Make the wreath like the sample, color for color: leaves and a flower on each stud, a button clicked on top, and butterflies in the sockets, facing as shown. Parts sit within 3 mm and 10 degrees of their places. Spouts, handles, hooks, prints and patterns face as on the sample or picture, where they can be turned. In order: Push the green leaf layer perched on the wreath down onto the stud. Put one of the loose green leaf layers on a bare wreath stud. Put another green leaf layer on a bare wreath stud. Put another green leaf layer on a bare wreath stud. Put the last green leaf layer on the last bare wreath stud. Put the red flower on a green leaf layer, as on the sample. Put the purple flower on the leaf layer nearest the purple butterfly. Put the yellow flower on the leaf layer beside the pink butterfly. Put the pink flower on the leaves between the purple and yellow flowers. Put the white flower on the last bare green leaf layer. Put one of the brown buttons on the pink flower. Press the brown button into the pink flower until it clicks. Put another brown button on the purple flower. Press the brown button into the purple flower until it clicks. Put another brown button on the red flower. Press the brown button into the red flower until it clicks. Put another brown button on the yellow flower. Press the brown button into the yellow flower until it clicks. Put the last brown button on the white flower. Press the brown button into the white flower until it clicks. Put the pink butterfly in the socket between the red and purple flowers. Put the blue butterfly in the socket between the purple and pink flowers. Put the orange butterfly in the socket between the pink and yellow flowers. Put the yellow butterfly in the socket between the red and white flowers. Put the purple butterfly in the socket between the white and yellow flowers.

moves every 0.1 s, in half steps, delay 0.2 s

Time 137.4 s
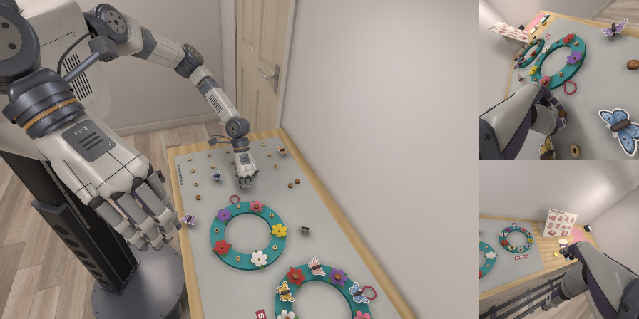C543 R464575305500600500587500450096t515488623i521606624m504606625r487607622l472604602e398553251 L501694422500600500472500596005t515469624i516441625m507456571r490460563l479461557e449605497

L484440470m500500497r500500497l500499498
L470452442
L461470418499498502500m500500497r500499497l500499498
L454486401
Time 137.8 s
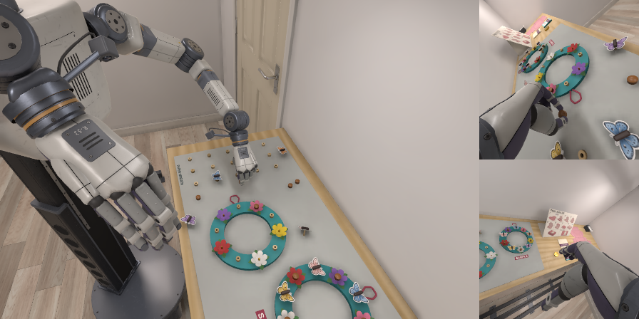C543 R464575305500600500587500450096t515488623i521606624m504606625r487607622l472604602e398553251 L500685419501600500472500596005t515468624i516441625m507456568r490460560l479460554e449601500

L455494399500498500500m500500497l500499498
L454502401500498500500
L456508408m500499498r499499499
L466518430500498500500
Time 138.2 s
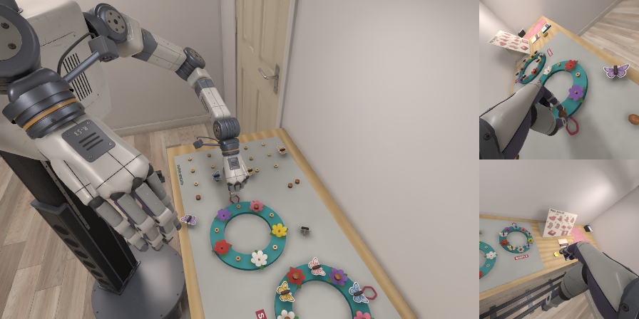C543 R464575305500600500587500450096t515488623i521606624m504606625r487607622l472604602e398553251 L490681399500600500471500596005t516468624i516441625m507456565r490459557l478459552e451607494

L477524453
L488518477m500500499r500499499l500500499
L496508492
hold
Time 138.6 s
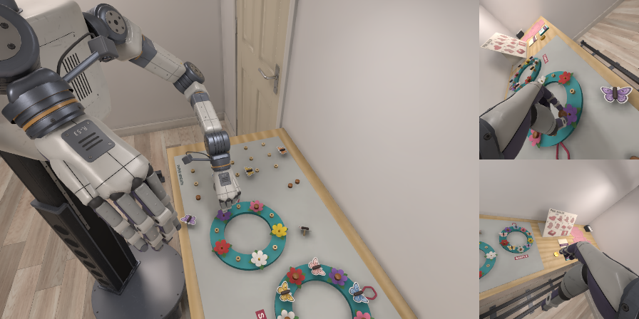C543 R464575305500600500587500450096t515488623i521606624m504606625r487607622l472604602e398553251 L485684387500600500470500595005t516468624i516441625m507455563r490458557l478458552e450616485

hold
hold
L501514498
L501526496
L501530498
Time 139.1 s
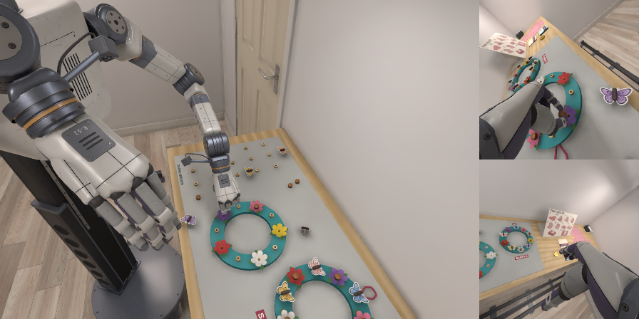C543 R464575305500600500587500450096t515488623i521606624m504606625r487607622l472604602e398553251 L484685386500600500470500595005t516468624i516441625m507455563r490458556l478458551e450617484

L502524501
L500516500
hold
hold
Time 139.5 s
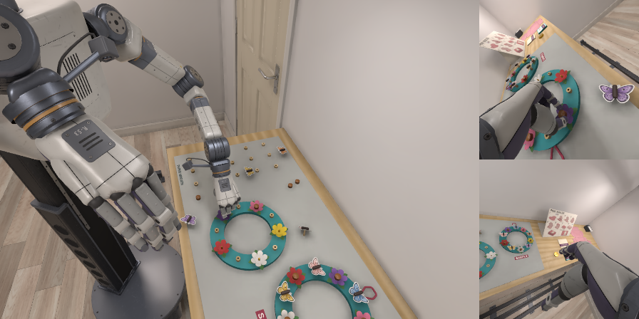C543 R464575305500600500587500450096t515488623i521606624m504606625r487607622l472604602e398553251 L484690386500600500470500595005t516468624i516441625m507455563r490458556l478458551e449619482

hold
L500498500t501495499i501505499
Lt501500500i500501500
L500496500t500502500i500498500
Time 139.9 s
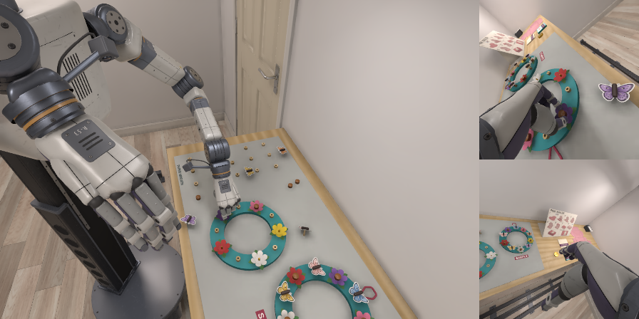C543 R464575305500600500587500450096t515488623i521606624m504606625r487607622l472604602e398553251 L484691386500600500470500595005t516468624i516441625m507455563r490458556l478458551e449619482

L500496500t500504500i500496500
L500496500t500504500i500496500
L500496500t500503500i500496500m500500501
L500488500t499501500i499497500m500500502r500502503l500501501
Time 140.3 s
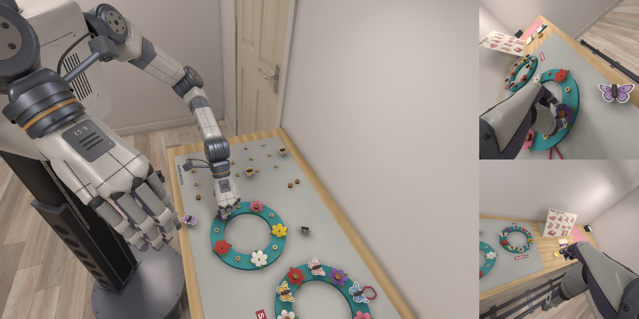C543 R464575305500600500587500450096t515488623i521606624m504606625r487607622l472604602e398553251 L484690386500600500470500595009t516471624i516438626m507455563r490458556l478458551e449619482

L503480497m500502507r500502506l501502505
L511482480m499501509r500501505l501502504
L517490466r500500503
L514500469r500500502l500500505
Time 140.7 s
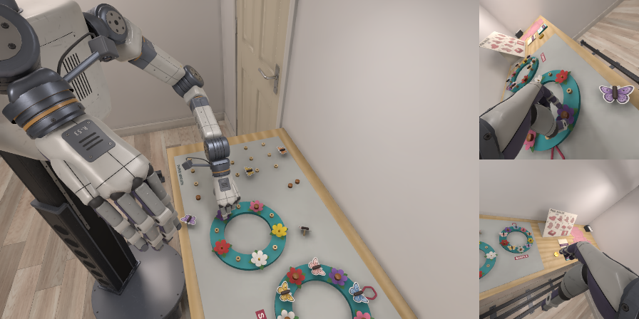C543 R464575305500600500587500450096t515488623i521606624m504606625r487607622l472604602e398553251 L484688386500600500470500595013t515473624i515434626m507456565r490459559l478460552e449618483

L509508486m500500502r500500502l500500504
L501512498m500500502r500500502
L499512502r500500502
L499512502r500500502l501500501
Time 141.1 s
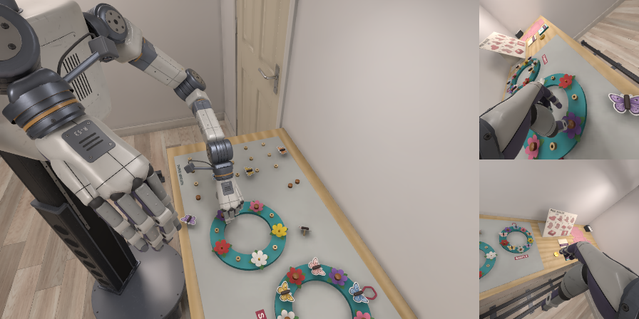C543 R464575304500600500587500450096t515488623i521606624m504606625r487607622l472604602e398553251 L487687381500600500470500595013t515473624i515433626m506457572r490460563l478461558e452620478

L499514502r500500502
L499514502
hold
hold
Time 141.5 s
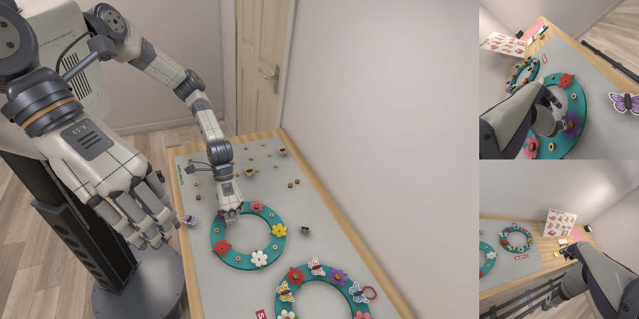C543 R463574305500600500587500450096t515488623i521606624m504606625r487607622l472604602e398553251 L487688381500600500470500595012t515473624i515433626m506457574r490460565l479461559e451620478

hold
L499492502t500503501i500498500
L496472505
L484464518498496499500
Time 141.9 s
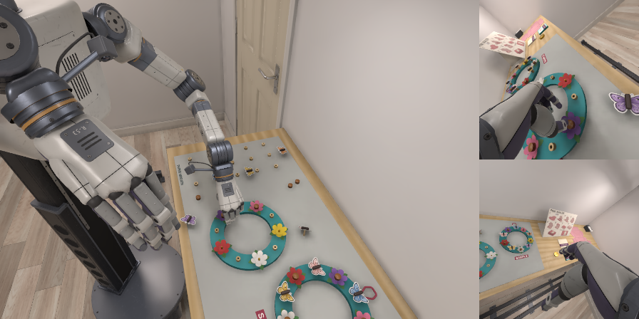C543 R463575305500600500587500450096t515488623i521606624m504606625r487607622l472604602e398553251 L487688381500600501470499595013t515473624i515433626m506457574r490460565l479461560e452620477

L465472537498494499500t500501500
L442486557500488500500
L432494568500484500500
L429498572500480500500
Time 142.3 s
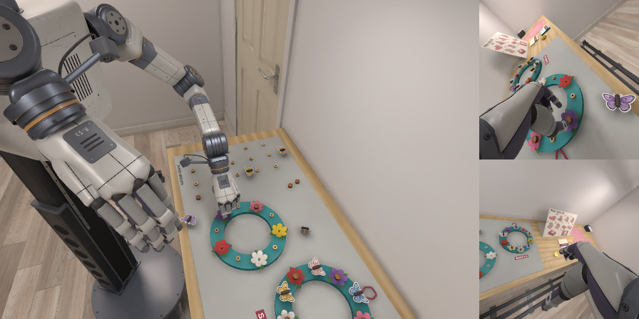C543 R464575304500600500587500450096t515488623i521606624m504606625r487607622l472604602e398553251 L483683385500600500467500594016t515476625i515432626m506457574r490460565l479461560e449618483

L431502572500478500500
L431506570500480500500
L436510563500482500500
L451518549500488500500
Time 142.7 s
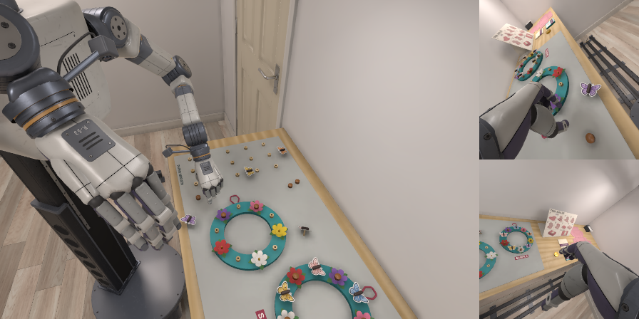C543 R464575305500600500587500450096t515488623i521606624m504606625r487607622l472604602e397553251 L469683400500600500454500589017t515476625i515432626m506457574r490460565l479461560e436615496

L466522533
L484518516501498503500
hold
hold
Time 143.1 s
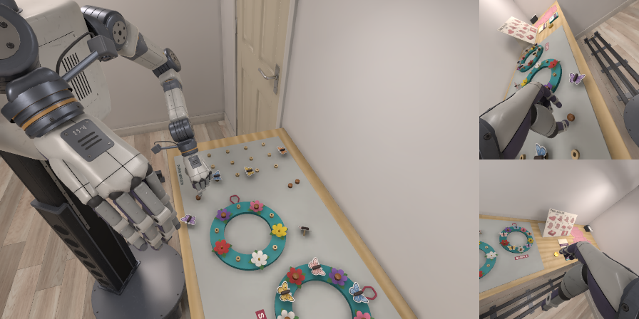C543 R463575305500600500587500450096t515488623i521606624m504606625r487607622l472604602e397553251 L459686408500600500448500586017t515476625i515432626m506457574r490460565l479461560e426611504

L500500500500500500500
hold
hold
L503524499
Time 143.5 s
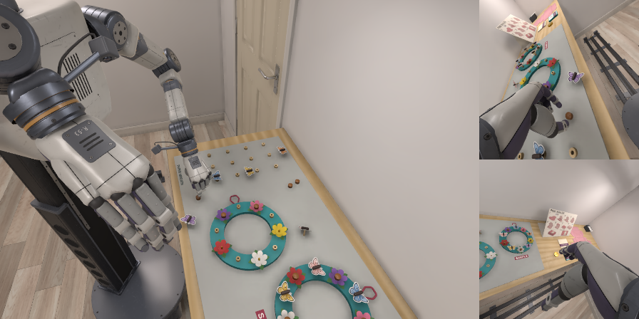C543 R464575305500600500587500450096t515488623i521606624m504606625r487607622l472604602e398553251 L459686409500600500448500585017t515476625i515432626m506457574r490460565l479461560e425611504

L503548497499500497500
L503548497
L500532500
L500516500
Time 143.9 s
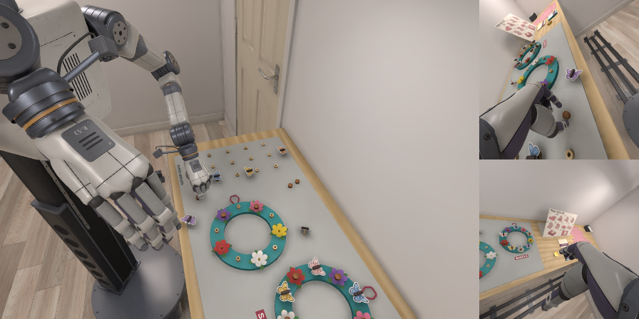C543 R464575305500600500587500450096t515488623i521606624m504606625r487607622l472604602e398553251 L460692408500600500448500585017t515476625i515432626m506457574r490460566l479461560e424613503

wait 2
Lt501499500
hold
Lt500493500i500506500
hold
Lt500493500i500507500
